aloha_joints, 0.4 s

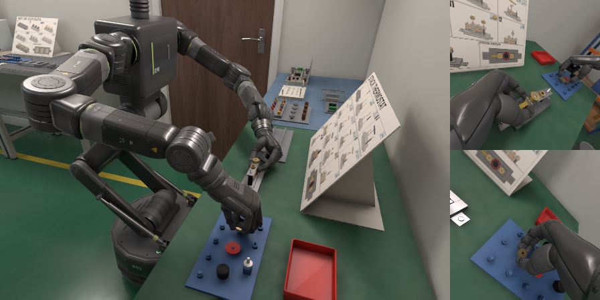R joints 76 76 -82 80 91 -43 -6, 526 -505 28, -1 0 -100, 99 15 -1, 12, tips 15 32 125, 24 60 126, 6 59 125, -10 40 65, -21 39 59. L joints 66 -1 -83 60 92 -17 40, 513 -266 34, -32 -82 -47, -93 36 0, 5, tips 16 -32 124, 16 -61 125, 7 -44 65, -10 -42 57, -21 -41 52. Torso joints 254. Base. Camera 628 -962 491, -25 83 -50, 95 30 1
[1.156, -0.023, -1.445, 1.051, 1.599, -0.294, 0.700, 0.06, 0.016, -0.032, 0.124, 0.016, -0.061, 0.125, 0.007, -0.044, 0.065, -0.010, -0.042, 0.057, -0.021, -0.041, 0.052, 1.323, 1.321, -1.434, 1.398, 1.591, -0.746, -0.111, 0.13, 0.015, 0.032, 0.125, 0.024, 0.060, 0.126, 0.006, 0.059, 0.125, -0.010, 0.040, 0.065, -0.021, 0.039, 0.059, 0.254, 0.000, 0.000, 0.000]

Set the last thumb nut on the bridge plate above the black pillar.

[1.155, -0.023, -1.440, 1.049, 1.607, -0.299, 0.688, 0.00, 0.016, -0.041, 0.122, 0.016, -0.055, 0.123, 0.007, -0.044, 0.065, -0.010, -0.043, 0.057, -0.021, -0.041, 0.052, 1.331, 1.325, -1.428, 1.401, 1.590, -0.760, -0.110, 0.00, 0.015, 0.039, 0.123, 0.024, 0.058, 0.125, 0.006, 0.055, 0.124, -0.010, 0.040, 0.061, -0.021, 0.040, 0.056, 0.254, 0.000, 0.000, 0.000]
